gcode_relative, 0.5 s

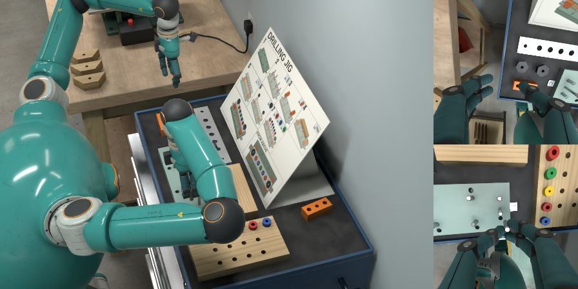R 337 -138 90, 4 -10 -99, -8 -99 10, 0, tips 0 -9 145, 12 11 147, -12 5 145. L 434 269 127, 1 0 -100, 0 -100 0, 43, tips 0 31 145, 12 -29 147, -12 -29 147. Base. Camera 9 -1226 1313, 25 68 -69, 93 -36 -2

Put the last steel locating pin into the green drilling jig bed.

T1 G91 G1 X-4.0 Y6.7 Z-23.5 A0.1 B0.3 C-0.2 S0.4
T2 G91 G1 X0.0 Y0.0 Z0.0 A0.0 B0.0 C0.0 S43.3
